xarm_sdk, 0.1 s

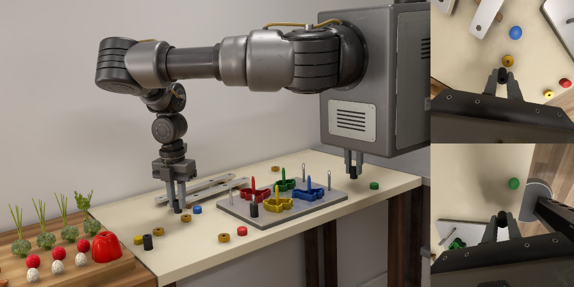R 344 -165 910, 0 0 -100, -95 -32 0, 21. L 502 341 899, 1 0 -100, -86 -50 -1, 20. Base. Camera -558 850 1347, 83 -50 -24, -53 -84 -8
right.set_servo_cartesian([343.6, -165.1, 910.2, -180.0, 0.1, -71.1])
right.set_gripper_position(159)
left.set_servo_cartesian([502.3, 340.7, 899.2, -179.6, -0.4, -59.8])
left.set_gripper_position(152)
base.move(0.0, 0.0, 0.0)

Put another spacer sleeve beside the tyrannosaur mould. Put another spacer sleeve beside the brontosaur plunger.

right.set_servo_cartesian([354.5, -130.3, 944.5, -180.2, 0.2, -66.5])
right.set_gripper_position(98)
left.set_servo_cartesian([493.9, 292.1, 927.8, -179.8, -0.2, -59.9])
left.set_gripper_position(105)
